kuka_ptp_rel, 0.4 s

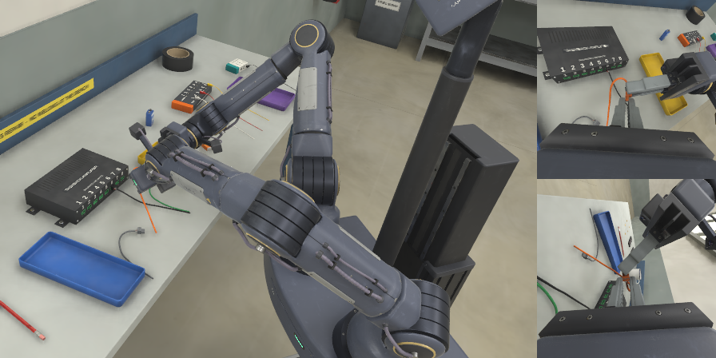R joints -64 -31 -111 121 55 46 136, 394 -375 122, 83 50 -24, 24 7 97, 11. L joints -33 63 32 71 -21 35 -9, 395 -342 122, -2 -68 -73, -93 -25 26, 5. Torso joints 480. Camera 626 579 854, -40 -70 -59, -91 39 16

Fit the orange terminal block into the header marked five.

R: GRIP(0.2)
L: PTP_REL {A1 0.07, A2 0.05, A3 0.08, A4 -0.08, A5 0.03, A6 0.16, A7 -0.15}
L: GRIP(19.5)
